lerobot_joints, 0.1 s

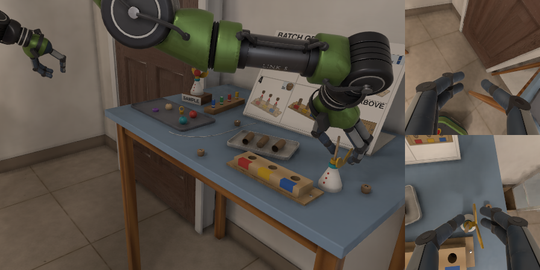R joints 62 32 53 43 -94 34, 465 -707 885, 44 -22 -87, -32 -94 8, 27, tips 0 -22 145, 12 21 146, -12 22 147. L joints 18 -11 106 52 -57 81, 542 283 910, 57 11 -81, 51 -82 25, 30, tips 0 24 146, 12 -23 146, -12 -23 147. Torso joints 712. Base. Camera -231 -778 1185, 79 46 -39, 51 -86 2
{"right_j1.pos": 62.5, "right_j2.pos": 31.9, "right_j3.pos": 52.9, "right_j4.pos": 43.4, "right_j5.pos": -94.1, "right_j6.pos": 33.8, "right_grip.pos": 21, "right_thumb_x.pos": 0.0, "right_thumb_y.pos": -22.2, "right_thumb_z.pos": 145.2, "right_index_x.pos": 11.5, "right_index_y.pos": 21.3, "right_index_z.pos": 146.5, "right_middle_x.pos": -11.5, "right_middle_y.pos": 21.5, "right_middle_z.pos": 146.5, "left_j1.pos": 18.3, "left_j2.pos": -10.6, "left_j3.pos": 106.2, "left_j4.pos": 52.3, "left_j5.pos": -57.4, "left_j6.pos": 81.3, "left_grip.pos": 23, "left_thumb_x.pos": 0.0, "left_thumb_y.pos": 23.9, "left_thumb_z.pos": 145.6, "left_index_x.pos": 11.5, "left_index_y.pos": -22.6, "left_index_z.pos": 146.3, "left_middle_x.pos": -11.5, "left_middle_y.pos": -22.9, "left_middle_z.pos": 146.8, "t1.pos": 711.6, "forward.pos": 0.0, "left.pos": 0.0, "turn_left.pos": 0.0}

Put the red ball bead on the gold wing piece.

{"right_j1.pos": 63.5, "right_j2.pos": 29.1, "right_j3.pos": 57.4, "right_j4.pos": 43.4, "right_j5.pos": -96.1, "right_j6.pos": 34.3, "right_grip.pos": 21, "right_thumb_x.pos": 0.0, "right_thumb_y.pos": -22.0, "right_thumb_z.pos": 145.2, "right_index_x.pos": 11.5, "right_index_y.pos": 21.1, "right_index_z.pos": 146.4, "right_middle_x.pos": -11.5, "right_middle_y.pos": 21.2, "right_middle_z.pos": 146.5, "left_j1.pos": 18.3, "left_j2.pos": -10.6, "left_j3.pos": 106.2, "left_j4.pos": 52.3, "left_j5.pos": -57.4, "left_j6.pos": 81.3, "left_grip.pos": 24, "left_thumb_x.pos": 0.0, "left_thumb_y.pos": 23.9, "left_thumb_z.pos": 145.5, "left_index_x.pos": 11.5, "left_index_y.pos": -22.9, "left_index_z.pos": 146.4, "left_middle_x.pos": -11.5, "left_middle_y.pos": -22.5, "left_middle_z.pos": 146.2, "t1.pos": 711.7, "forward.pos": 0.0, "left.pos": 0.1, "turn_left.pos": 0.0}
